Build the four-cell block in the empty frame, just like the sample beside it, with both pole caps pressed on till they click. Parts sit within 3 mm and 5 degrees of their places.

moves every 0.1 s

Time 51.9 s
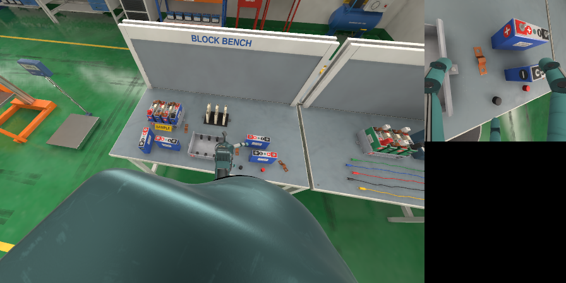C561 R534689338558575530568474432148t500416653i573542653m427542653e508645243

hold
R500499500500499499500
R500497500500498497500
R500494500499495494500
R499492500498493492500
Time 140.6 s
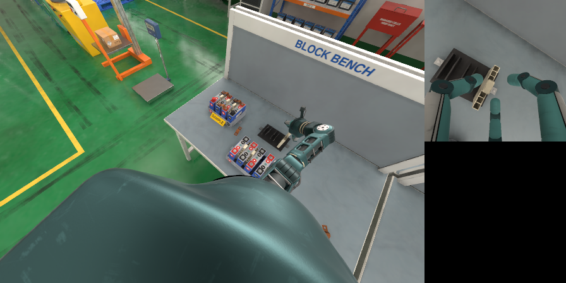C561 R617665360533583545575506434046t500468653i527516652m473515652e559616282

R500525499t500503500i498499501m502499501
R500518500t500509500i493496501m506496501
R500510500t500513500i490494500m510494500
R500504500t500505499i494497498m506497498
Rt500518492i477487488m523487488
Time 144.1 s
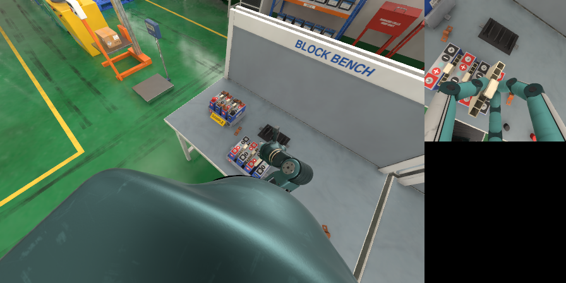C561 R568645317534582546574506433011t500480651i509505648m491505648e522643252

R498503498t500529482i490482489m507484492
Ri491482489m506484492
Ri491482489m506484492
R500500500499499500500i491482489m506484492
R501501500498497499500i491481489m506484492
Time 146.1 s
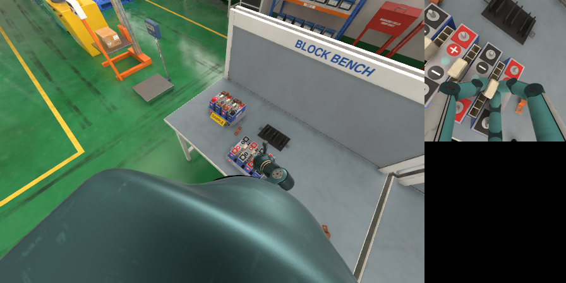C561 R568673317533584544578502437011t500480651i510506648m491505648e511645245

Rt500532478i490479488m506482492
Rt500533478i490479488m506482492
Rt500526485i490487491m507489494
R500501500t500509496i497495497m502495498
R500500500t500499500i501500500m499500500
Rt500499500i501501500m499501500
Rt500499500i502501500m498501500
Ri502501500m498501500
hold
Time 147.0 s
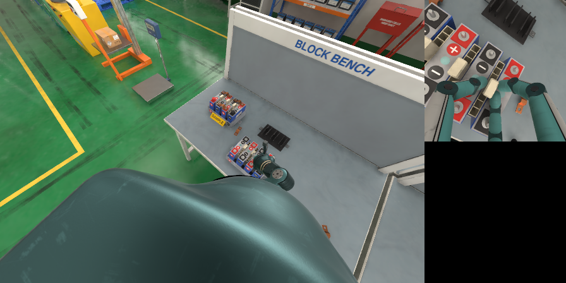C561 R568673317533584544578502437016t500476652i512507648m489506648e511645245

R501498501t500499499i503502500m497501500
R502491500500501500500t500493500i511506502m490506502
R504484498500503502500t500492500i514508503m489507503
R509488494501508505500t500495501i510506503m490506504
R514495490502512508500t500500501i505503502m493504503
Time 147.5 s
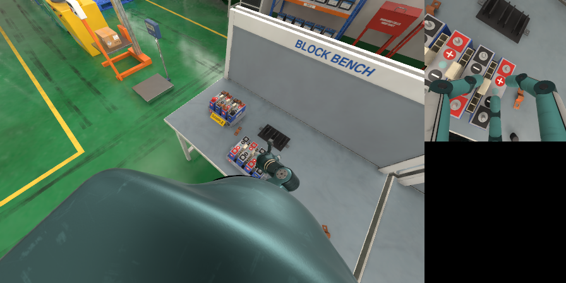C561 R571669315532585542572507431040t500469652i524514651m478513651e513645246

R516499489502514509500
R516501490503515510500
R517503490503516509500t500504499
R518503489503516509500t500510498i500500501
R516503489505516509500
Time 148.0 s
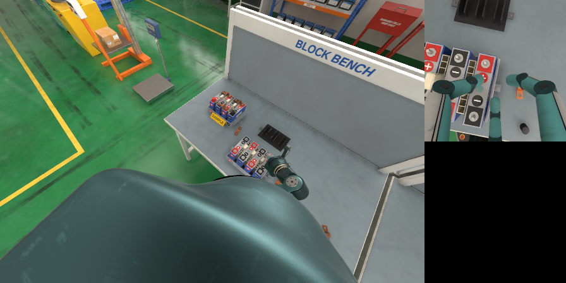C561 R579669310527588539548523415041t500471652i525515652m475514652e516645246

R514502490505516509500t500501500
R512502491505515508500
R512503491506515508500
R512504491507515508500t500499500
R512504492507515507500
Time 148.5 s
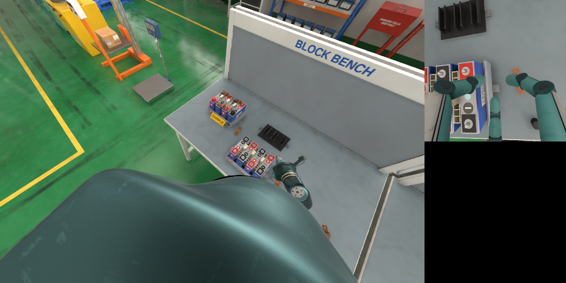C561 R586671305525587542518538409041t500471653i525514653m475514652e515645245

R512506491507515506500
R512507491508515506500
R511508492508516506500
R510509493508516505500
R509511493509515505500
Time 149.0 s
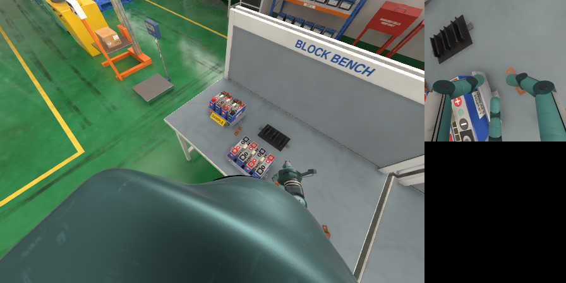C561 R592675301528584547487552416041t500471653i525514653m475514652e511645243

R508513493509515504500
R508515494509515504500
R506516496509515503500
R504517497509514502500
R502517498508513502500
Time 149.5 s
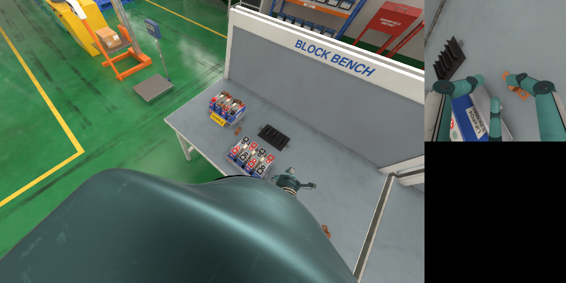C561 R596683299536577553462564433041t500471653i525514653m475514652e505645242

R501514498506510501500
R500510499504506500500
R500505500502503500500
R500501500501501500500
hold
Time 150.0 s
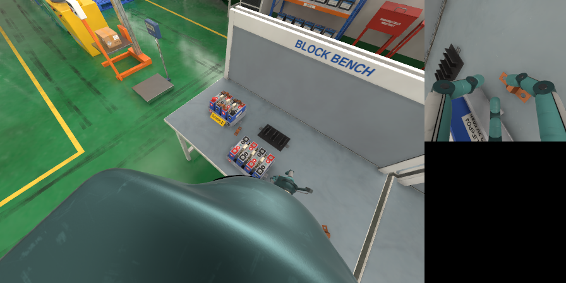C561 R596687298540574554456567440041t500471653i525514653m475514652e502645241

R500500500
R500502500
R500510501
R500518501500499500500
R500523501
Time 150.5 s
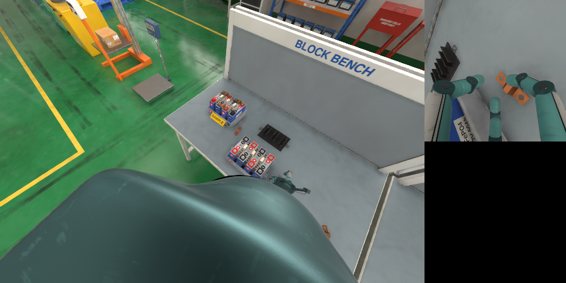C561 R596692298539574554457567440041t500471653i525514653m475514652e503645242

R500523500t500503500i497498500m502499500
R499516500t500509500i492495500m507496500
R500508500t500505500i497498499m503498500
Rt500505498i494496497m506496498
Rt500502500i498499500m502499500
Rt500504501i497498501m503498501
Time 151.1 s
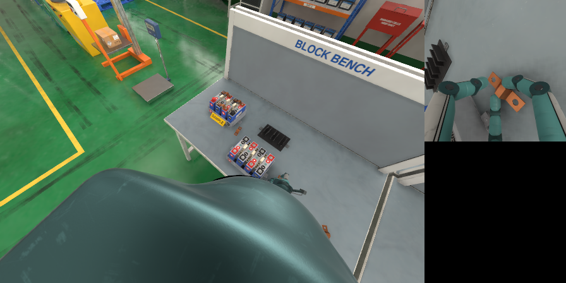C561 R596698298539574554457567440026t500478652i518511651m481511652e505645242

Rt500503501i502501501m498501501
Rt500500499i499499499m501499499
Rt500502498i495497497m505497497
Rt500504498i493496497m507496497
Ri493496498
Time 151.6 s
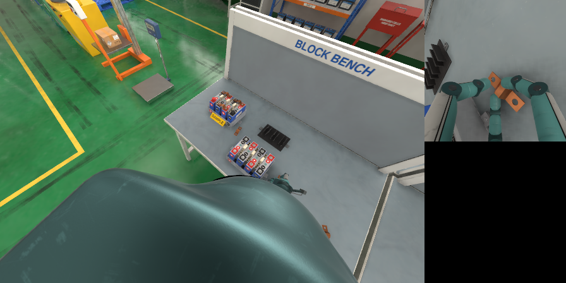C561 R596698298539574554457567440021t500483651i517510652m482510652e505645242

hold
hold
hold
hold
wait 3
R499488500500499500500
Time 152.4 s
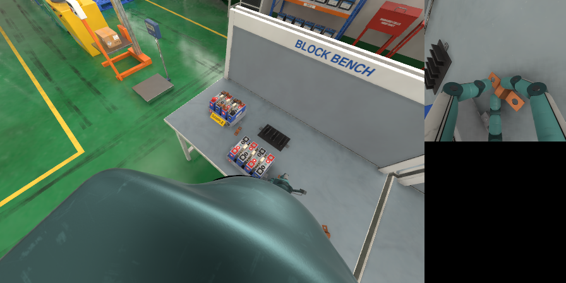C561 R596698298539574554457567439020t500485650i517510652m482510652e505645242

R498475502500498500500
R495462507500493500500
R492454512501488500500
R489454514501484500500
R487458517500482500500
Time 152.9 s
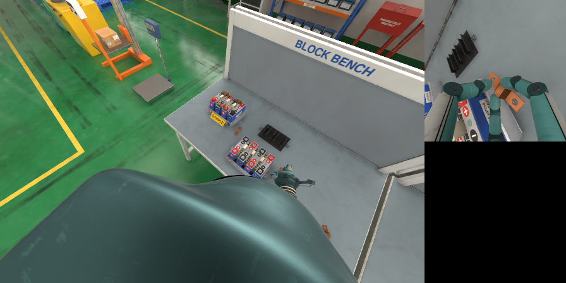C561 R592676304528574561470567432020t500485650i517510652m482510652e505645242

R485464520500482500500
R483470522500481500500
R482476523500481500500
R482480524500481500500
R481485525501481500500
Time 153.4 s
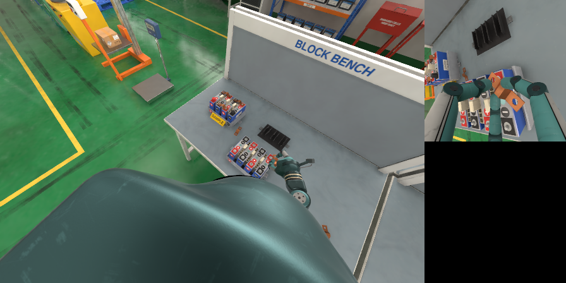C561 R581662316506574566495567426020t500485650i517510652m482510652e515645245

R480489525501481501500
R480493525500481501500
R481494525500481500500
R481496525500481500500
R481498524500481500500
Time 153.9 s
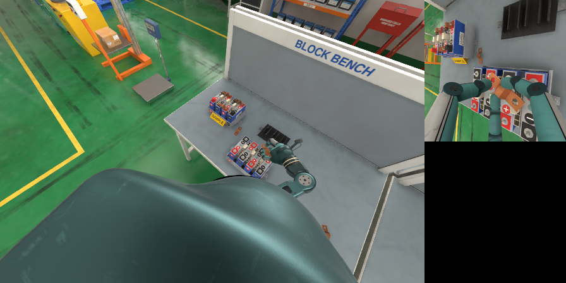C561 R570659330482575564521567428020t500485650i517510652m482510652e525643251

R481500524500481500500
R482501524500481500500
R482503524500481500500
R482505524500482501500
R483508523500482501500
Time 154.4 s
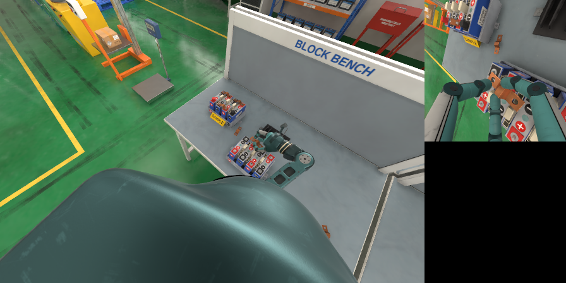C561 R559661343460575554544567440020t500485650i517510652m482510652e536638262

R485510520500483500500
R489512515501487500500
R493514509501492500500
R496510503
hold
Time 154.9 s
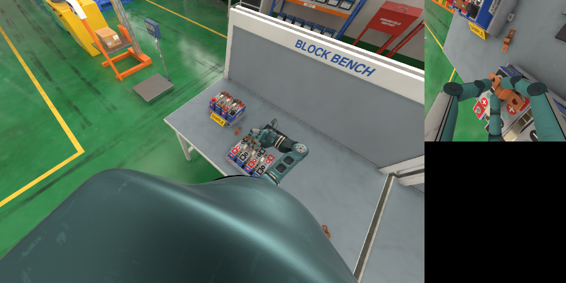C561 R554667348452574547554567449020t500485650i517510652m482510652e541633270

hold
hold
hold
hold
hold
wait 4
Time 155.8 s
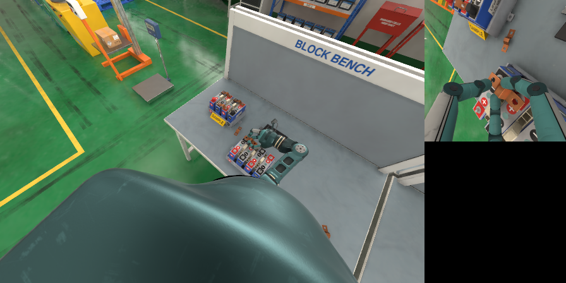C561 R555667348452574547553567449020t500485650i517510652m482510652e541634270

R502503501500501500500
R503506501500502500500
R502507500500502500500
R501507500
R500507500
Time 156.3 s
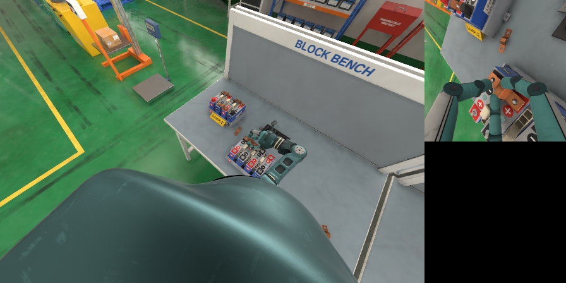C561 R555670348453574548552567447020t500485650i517510652m482510652e541634270

R500506500
hold
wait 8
Ri495497498m506497498
Rt500496501i499499499m502499499
Rt500492502i503502500m498501500
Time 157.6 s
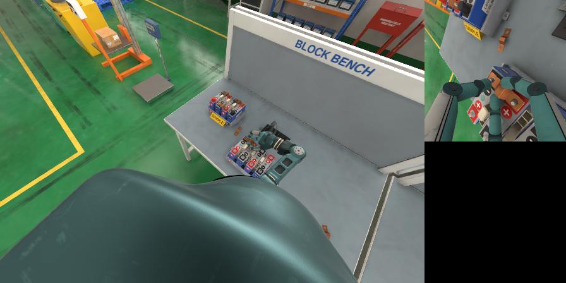C561 R555671348453574548552567447022t500483651i517510652m482511652e541634270

Rt500490502i505503500m496502500
Ri505503500m496502500
hold
hold
hold
R500489501500500499500t500498500i502501500m498501500
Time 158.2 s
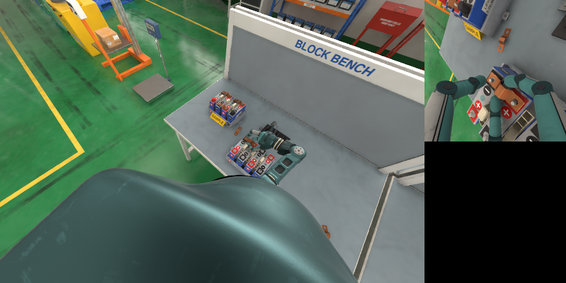C561 R555671348453574548552567447035t500474653i523513652m478513652e541634270

R499479504500499497500t500497500i503502500m497502500
R497478509499496491500t500497500
R496482514498494486500
R495486517499494484500
R494491518499494483500
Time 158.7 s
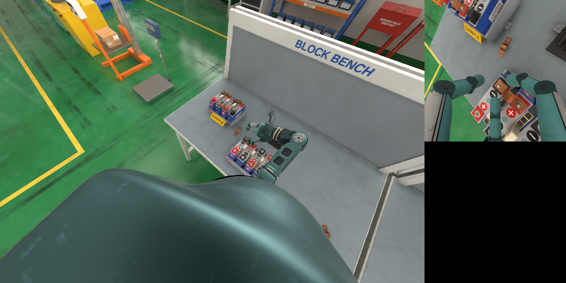C561 R554662354464583544567555450042t500471653i525515652m475515652e540632274

R494494519499493482500
R494496519500493483500
R494498519501493483500
R494500519501493483500
R494503519501494482500
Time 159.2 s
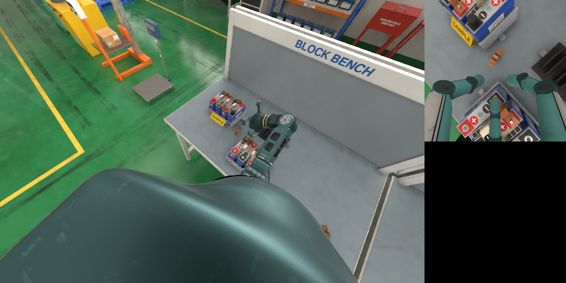C561 R552660364488591540587529461042t500471653i526515652m475515652e537630282

R494506519502494482500
R494508519502493483500
R494510518502493483500
R494513519503493483500
R494517518504493483500
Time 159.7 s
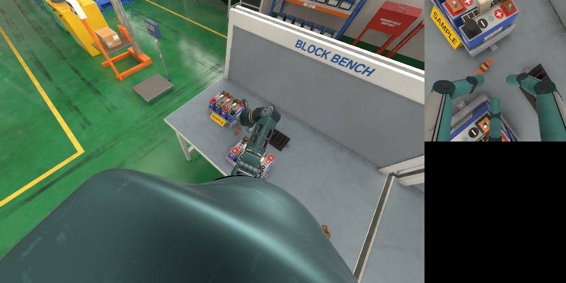C561 R549665374512589544596500473042t500471653i526515652m475515652e530629287

R494521518504494483500
R494524517504494483500
R495529516505493484500
R495534514505494485500
R496534510504496489500
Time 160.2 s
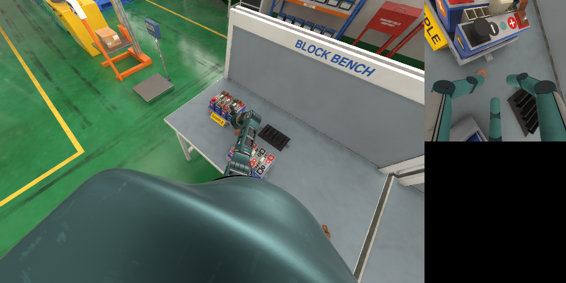C561 R547679384533578553595472483042t500471653i526515652m475515652e524631288

R498529506503497493500
R500517503
hold
R500499500500500500500
hold
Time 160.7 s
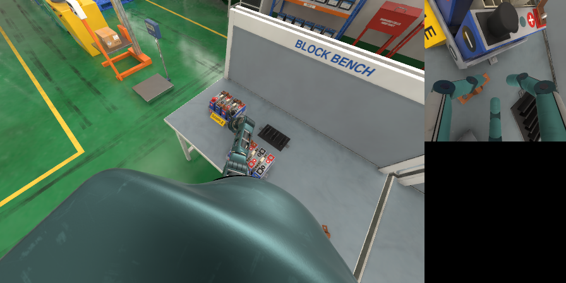C561 R547687386536574556593466485042t500471653i526515652m475515652e522631288

hold
R499510499500501500500
R498519497500503500500
R498523497
R499522499t500503500i498499500m502499500
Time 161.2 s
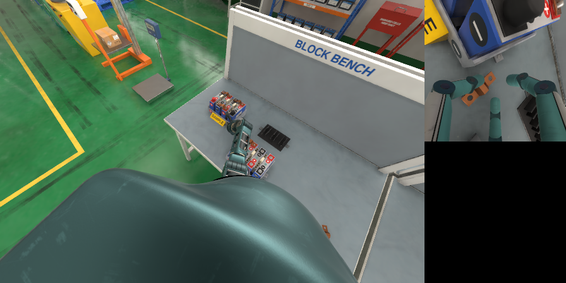C561 R546694385538575555592466483042t500471653i526515652m475515652e522631288

R500515500t500509500i493496500m507496500
R500508500t500511500i490494500m510494500
R500503500t500502499i498499499m502499499
Rt500505498i494497498m506497498
Rt500505498i495497498
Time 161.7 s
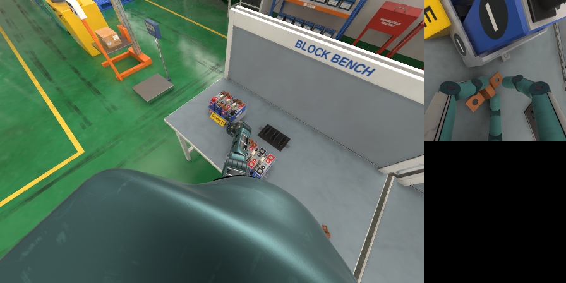C561 R546698385538574555592466483026t500479652i519511651m481511652e522630290

hold
hold
Rt500503499m505497498
hold
hold
